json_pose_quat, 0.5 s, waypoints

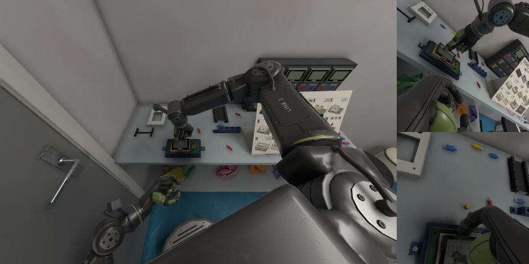R 506 -117 54, -17 34 -92, 60 -70 -37, 31, tips 14 24 124, 24 70 125, 7 69 124, -10 40 66, -22 39 59. L 258 -45 116, -27 -94 -19, -94 22 25, 10, tips 17 -29 106, 18 -65 108, 6 -43 74, -10 -40 66, -21 -39 60. Base. Head -25 49. Camera 91 -33 596, 59 -27 -76, -42 -91 0
{"right": {"position": [0.506, -0.117, 0.054], "rotation": [0.194, -0.923, -0.332, 0.023], "gripper": 0.031, "thumb": [0.014, 0.024, 0.124], "index": [0.024, 0.070, 0.125], "middle": [0.007, 0.069, 0.124], "ring": [-0.010, 0.040, 0.066], "little": [-0.022, 0.039, 0.059]}, "left": {"position": [0.258, -0.045, 0.116], "rotation": [0.553, 0.538, -0.552, 0.316], "gripper": 0.010, "thumb": [0.017, -0.029, 0.106], "index": [0.018, -0.065, 0.108], "middle": [0.006, -0.043, 0.074], "ring": [-0.010, -0.040, 0.066], "little": [-0.021, -0.039, 0.060]}, "base": [0.000, 0.000, 0.000], "head": [-0.436, 0.864]}

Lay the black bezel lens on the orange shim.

{"right": {"position": [0.513, -0.121, 0.087], "rotation": [0.196, -0.922, -0.332, 0.025], "gripper": 0.033, "thumb": [0.015, 0.024, 0.124], "index": [0.024, 0.071, 0.125], "middle": [0.007, 0.072, 0.125], "little": [-0.021, 0.039, 0.059]}, "left": {"thumb": [0.017, -0.029, 0.107], "index": [0.017, -0.065, 0.108], "middle": [0.006, -0.044, 0.074], "little": [-0.022, -0.039, 0.060]}, "head": [-0.434, 0.863]}
